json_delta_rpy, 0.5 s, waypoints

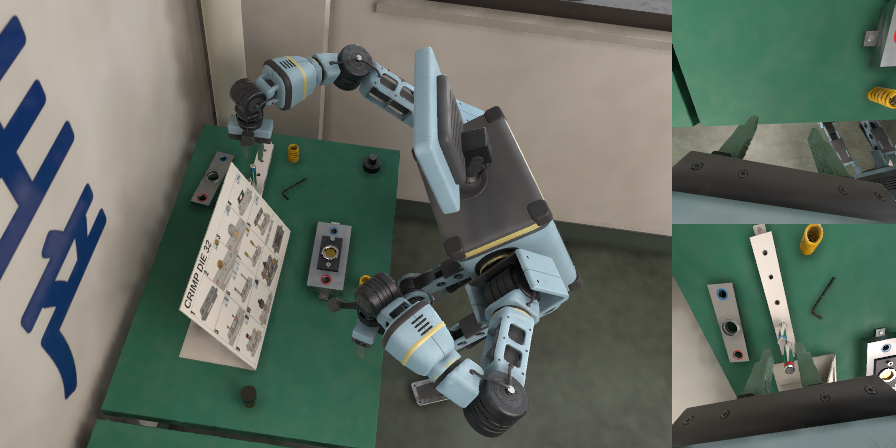R 625 -287 1019, 0 0 -100, -95 30 1, 31. L 422 278 975, 0 1 -100, -55 -83 -1, 70. Base. Camera 679 842 2260, -16 -57 -81, -98 18 6

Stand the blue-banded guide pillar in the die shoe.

{"right": {"position": {"x": 3.4, "y": 0.2, "z": -116.6}, "rotation": {"roll": -0.1, "pitch": -0.2, "yaw": 0.1}}, "left": {"position": {"x": 0.3, "y": -0.1, "z": 0.1}}, "base": {"forward": 0.1, "left": 0.1, "turn_left": 0.0}}
